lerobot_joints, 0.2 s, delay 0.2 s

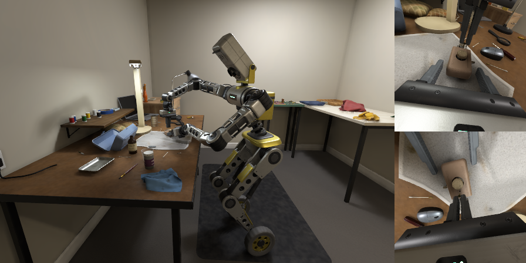R joints 110 46 -125 88 -75 71 -81, 493 -282 75, 0 0 -100, 89 45 0, 5. L joints 49 6 -79 85 -158 24 29, 459 -214 38, 43 -84 -34, -89 -45 0, 78. Torso joints 295. Base. Camera 550 1095 424, -19 -94 -28, -98 20 0
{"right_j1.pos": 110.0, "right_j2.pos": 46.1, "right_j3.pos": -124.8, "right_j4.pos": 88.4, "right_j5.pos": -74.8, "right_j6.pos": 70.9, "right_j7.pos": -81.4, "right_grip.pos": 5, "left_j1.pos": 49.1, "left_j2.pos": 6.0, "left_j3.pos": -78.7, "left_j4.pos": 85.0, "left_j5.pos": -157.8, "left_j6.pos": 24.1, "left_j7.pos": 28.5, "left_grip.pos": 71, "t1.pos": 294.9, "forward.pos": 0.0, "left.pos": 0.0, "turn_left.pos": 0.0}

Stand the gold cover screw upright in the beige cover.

{"right_j1.pos": 109.5, "right_j2.pos": 46.0, "right_j3.pos": -124.9, "right_j4.pos": 88.4, "right_j5.pos": -75.1, "right_j6.pos": 70.3, "right_j7.pos": -81.2, "right_grip.pos": 0, "left_j1.pos": 47.6, "left_j2.pos": 4.5, "left_j3.pos": -77.2, "left_j4.pos": 82.4, "left_j5.pos": -156.2, "left_j6.pos": 23.2, "left_j7.pos": 24.7, "left_grip.pos": 71, "t1.pos": 295.5, "forward.pos": 0.0, "left.pos": 0.0, "turn_left.pos": 0.0}
